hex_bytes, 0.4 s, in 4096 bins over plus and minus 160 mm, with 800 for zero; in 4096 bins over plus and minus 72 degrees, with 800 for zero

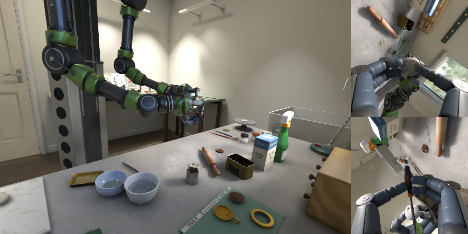R 115 173 687, 75 49 45, -61 78 17, 5, tips 0 -12 128, 12 11 130, -12 10 129. L 94 139 768, 34 42 -84, 52 -83 -20, 28, tips 0 23 128, 12 -21 131, -12 -22 131. Base. Camera 360, 1 25 97, 100 -5 0

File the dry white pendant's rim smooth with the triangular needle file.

B307F77BF800800800FFF8008008008008008008008008007FD7FF7FD80B803885E5B800800800800800800800800800800800800
